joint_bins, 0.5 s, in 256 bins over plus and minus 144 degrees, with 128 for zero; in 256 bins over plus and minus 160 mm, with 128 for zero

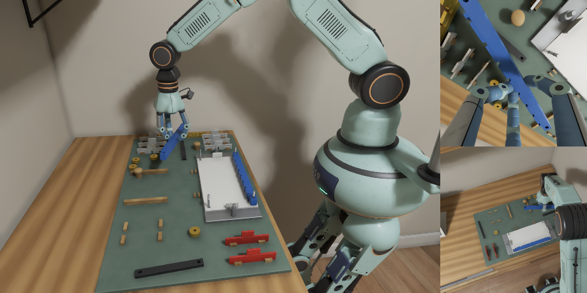R joints 14 38 86 2 50 -117, 547 -136 959, 0 0 -100, -21 98 0, 11, tips 0 -8 145, 24 13 146, -5 2 146. Torso joints 308. Base. Camera 524 690 1353, -14 -87 -47, -99 15 2

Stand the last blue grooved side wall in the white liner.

125 124 136 127 123 171 0 128 128 128 128 128 128 128 128 128 128 128 128 128
